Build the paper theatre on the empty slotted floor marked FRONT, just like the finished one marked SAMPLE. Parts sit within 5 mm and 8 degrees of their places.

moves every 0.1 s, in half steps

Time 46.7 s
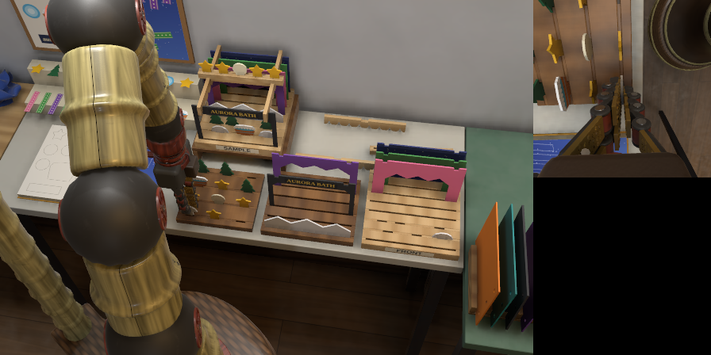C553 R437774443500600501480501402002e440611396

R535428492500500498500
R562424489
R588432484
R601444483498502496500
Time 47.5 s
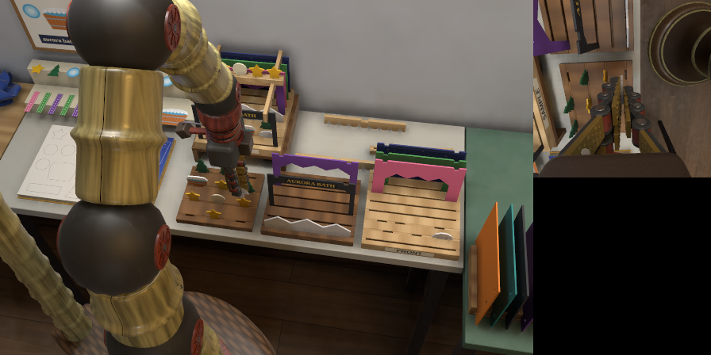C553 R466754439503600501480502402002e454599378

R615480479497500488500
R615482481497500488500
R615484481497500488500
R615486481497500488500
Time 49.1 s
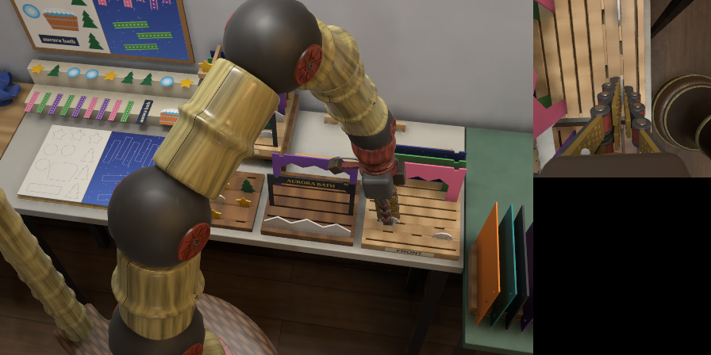C553 R542770427520598497480501402002e490614385

hold
R500504498
hold
hold
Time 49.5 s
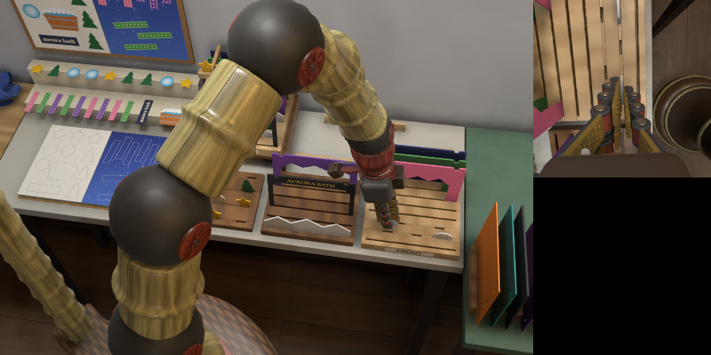C553 R543772426520598497480501402002e491615386

hold
R500506498
R500514498
R500516496
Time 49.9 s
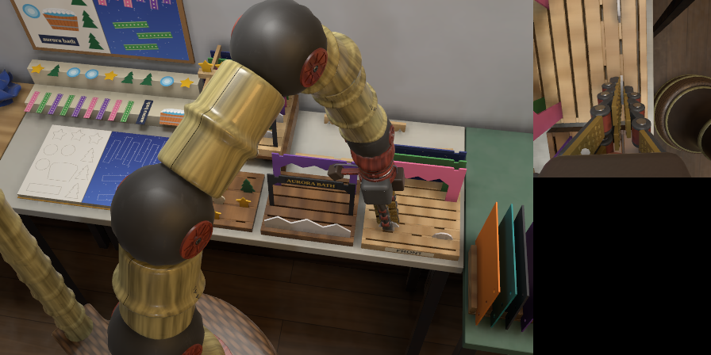C553 R543774427520598497480501402002e491617387

R498510496
R496506498
R494506497
R498500498500500504500
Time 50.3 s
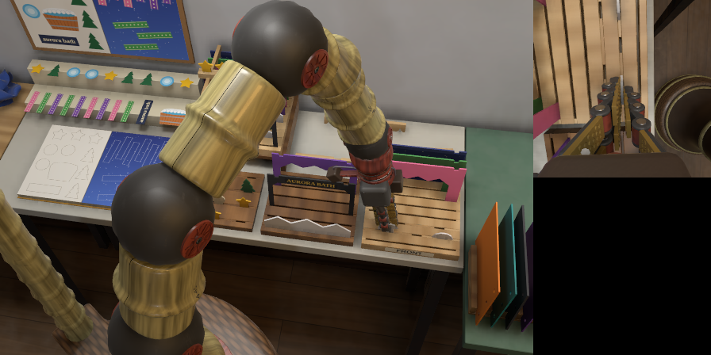C553 R542775427520598497480501402002e492618388

R500500498503500510500
R504502496504500519500
R507502495505500523500
R509504495505500523500
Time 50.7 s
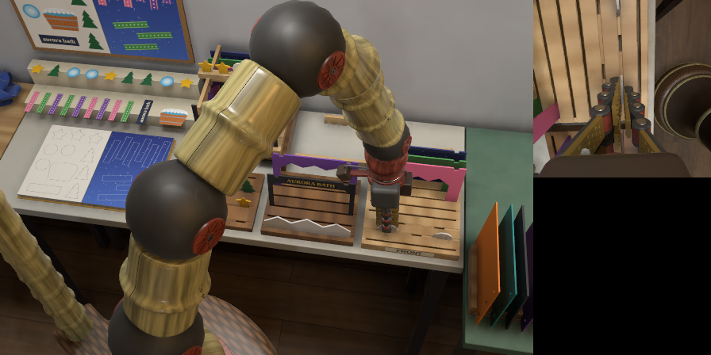C553 R543776426510600499480501402002e497618387

R506504497506500521500
R504508496
R502510498
R500506498500498500500
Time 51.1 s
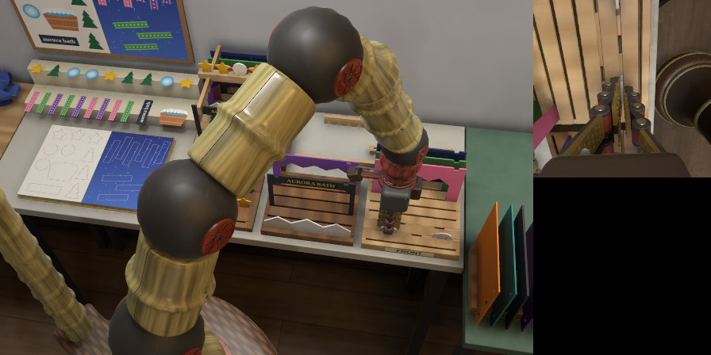C553 R544778426500600501480501402002e501620387

R500504498
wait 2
R500504498500500500510
R500504498500500500507
hold
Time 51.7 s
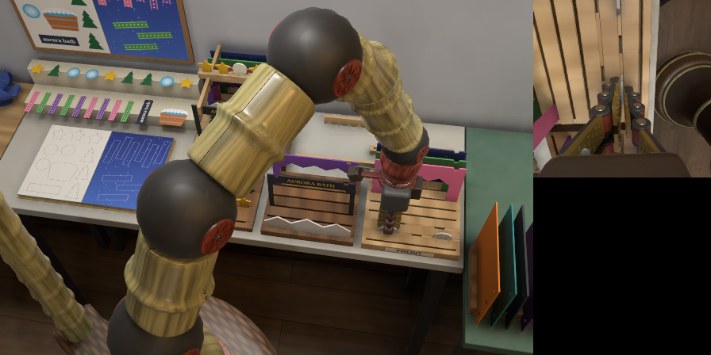C553 R544778426500600501480501402002e502620387

hold
hold
hold
R498484496
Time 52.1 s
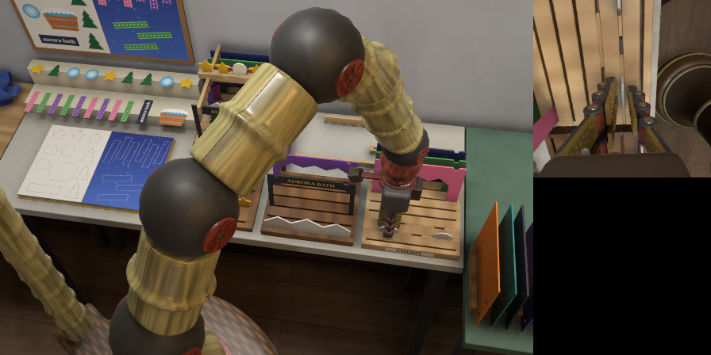C553 R544779426500600501480501402013e502621387

R498466496
R496436500
R492410501
R479394506
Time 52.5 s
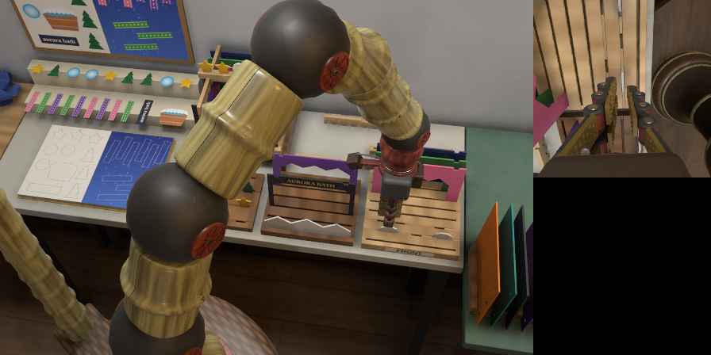C553 R543765427501600501480501402013e497614383

R461394510
R441406519
R423422525
R408442530
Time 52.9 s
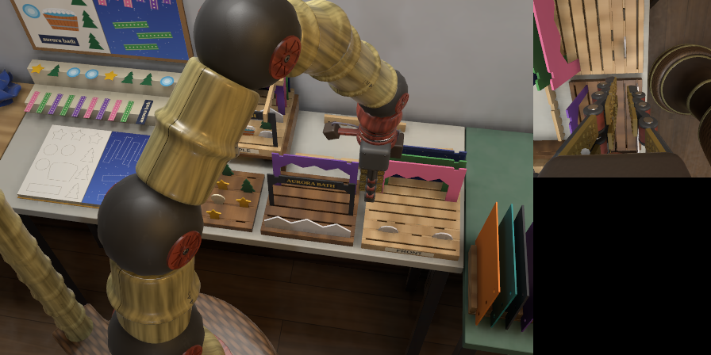C553 R530748431501600501481501402013e484603377

R398460533
R391478534
R391488536
R391498534
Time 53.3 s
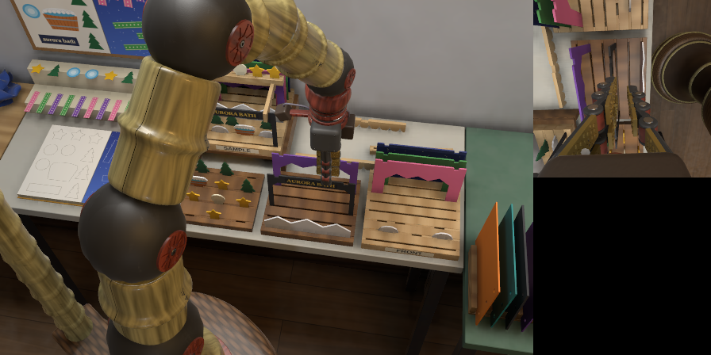C553 R509744439501600501481501402013e472599376

R391504536
R389508534
R389508536
R389508534
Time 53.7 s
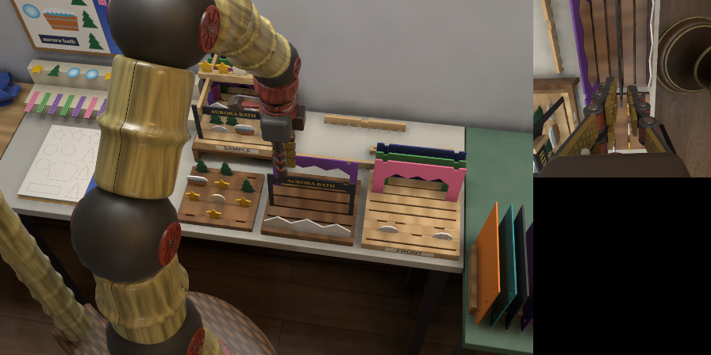C553 R490746445501600501480501402013e463598379

R389510534
R391514534
R391518536
R391524534
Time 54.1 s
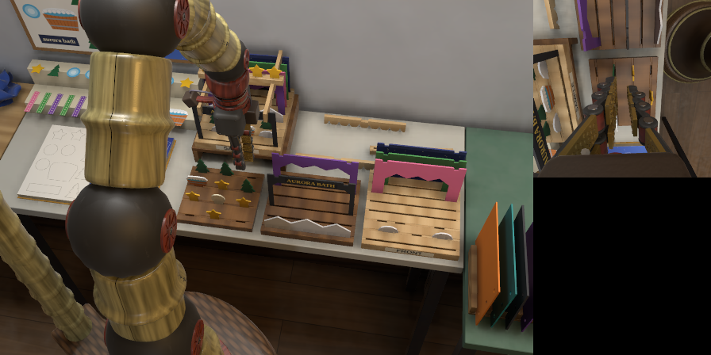C553 R466749454501600500480501402013e455600385

R393528534
R398538533
R402548531
R419558523
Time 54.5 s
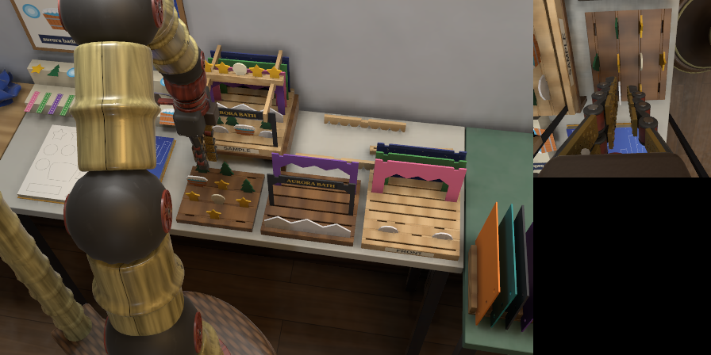C553 R446758461501600500481501402013e447605393

R444558518
R469550507
R486536500
R496520498502500500500
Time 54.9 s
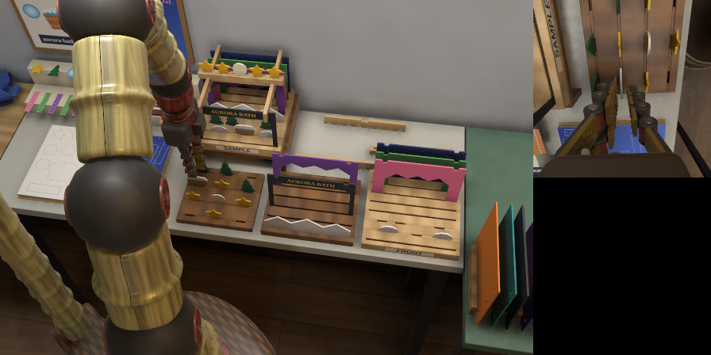C553 R440767463500600500480500402013e443611401

hold
hold
hold
R500508498
R500518500
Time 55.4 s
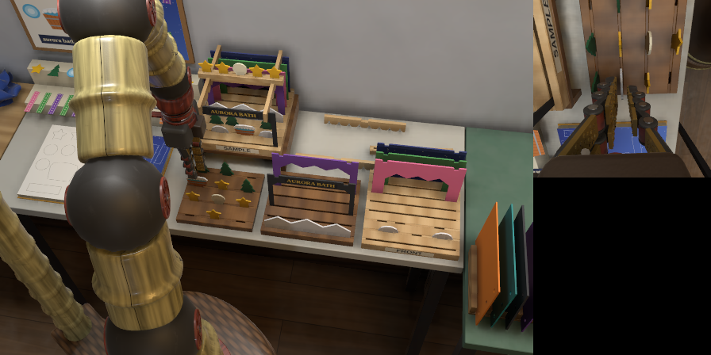C553 R440768463501600501481501402013e442612402

R500532500
R500534500
R500530496
R500516496502500500487
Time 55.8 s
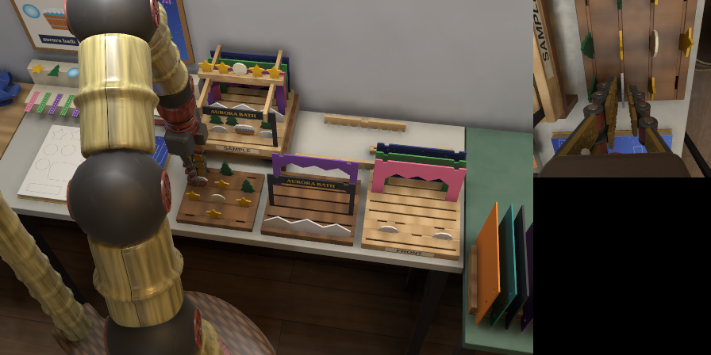C553 R440775463501600500481501402013e442617406

R500506496
R500502498
hold
hold
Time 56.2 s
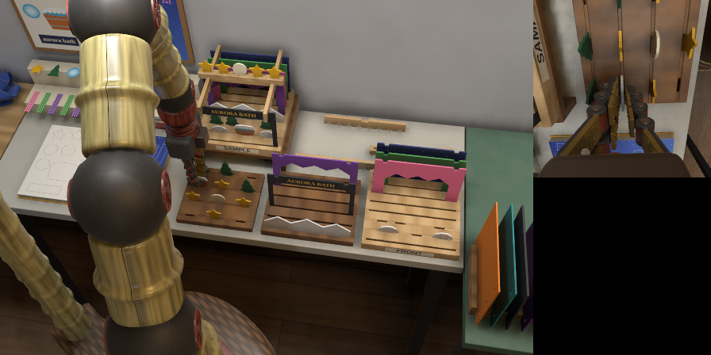C553 R441777463500600501480501402005e442618407

hold
hold
hold
hold
